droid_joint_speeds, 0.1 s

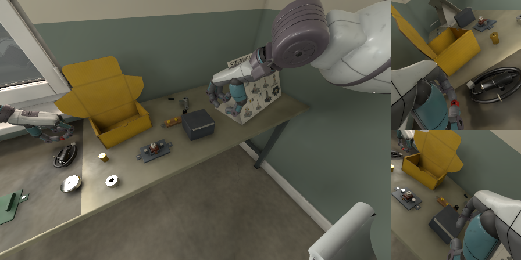R joints 144 86 -94 142 76 -70 46, 540 -288 203, 1 0 -100, 97 25 1, 13, tips 24 35 133, 26 82 135, 9 54 92. L joints 103 42 -59 62 108 -82 -74, 875 293 21, 1 -8 -100, -5 100 -8, 2, tips 24 -41 132, 27 -73 135, 9 -55 80. Torso joints 282. Base. Camera 250 -38 483, 63 -32 -71, -46 -89 0

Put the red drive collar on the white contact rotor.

[-0.01, 0.02, -0.01, -0.01, 0.00, 0.02, -0.02, 0.89, 0.000, 0.000, 0.000, 0.000, 0.000, 0.000, 0.000, 0.000, 0.000, -0.23, 0.51, 0.09, 0.95, 0.08, 0.37, 0.60, 1.00, 0.000, 0.000, 0.000, 0.000, 0.000, 0.000, 0.000, 0.000, 0.000, 0.001, 0.000, 0.000, 0.00]
